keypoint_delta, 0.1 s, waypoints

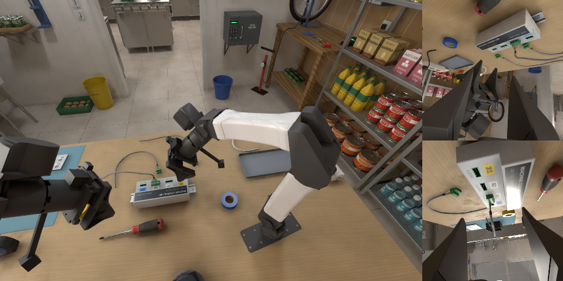R -106 534 393, -65 75 -10, 16 1 -99, 75. L -256 432 207, 42 76 50, -76 -1 65, 50. Camera 648, 0 70 71, 100 0 0

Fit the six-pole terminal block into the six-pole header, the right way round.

R520490501495496498497496498 L500500499502501498495501504
